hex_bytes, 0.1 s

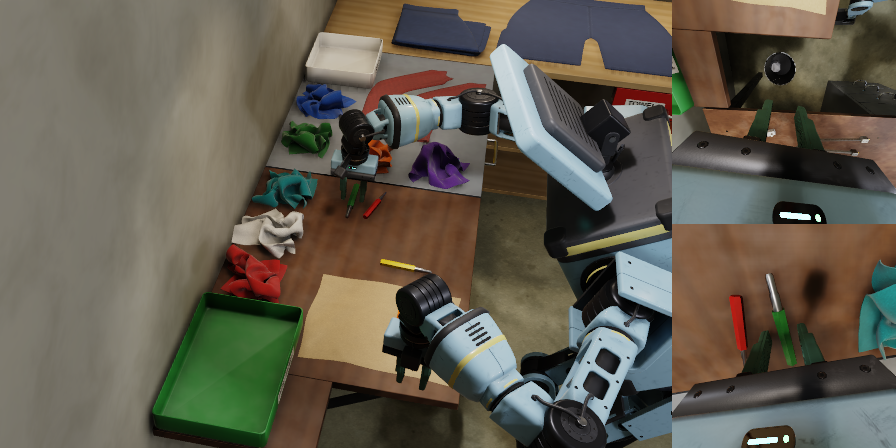R 79 1366 1645, 0 100 0, -98 0 21, 37. L 170 1216 946, -1 100 0, 93 0 -36, 32. Base. Camera 1387, 2 67 75, 100 -3 0

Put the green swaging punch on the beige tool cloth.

7FA7FD80C800800800A9F800800800800800800B56800800800
